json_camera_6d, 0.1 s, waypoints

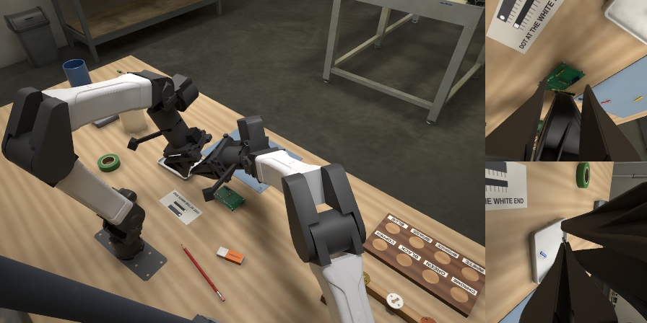R -122 25 871, -80 2 61, -44 -70 -56, 2. L -142 18 876, 41 70 59, 30 -71 64, 37. Camera 700, -3 -73 -68
{"right": {"position": [-0.122, 0.025, 0.871], "rotation": [-0.412, 0.717, -0.562, -0.443, -0.697, -0.564], "gripper": 0.002}, "left": {"position": [-0.142, 0.018, 0.876], "rotation": [-0.862, 0.082, 0.500, 0.302, -0.708, 0.638], "gripper": 0.037}}

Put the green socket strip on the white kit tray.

{"right": {"position": [-0.122, 0.025, 0.871], "rotation": [-0.425, 0.713, -0.557, -0.438, -0.701, -0.563], "gripper": 0.000}, "left": {"position": [-0.140, 0.021, 0.876], "rotation": [-0.865, 0.084, 0.495, 0.303, -0.699, 0.648], "gripper": 0.037}}
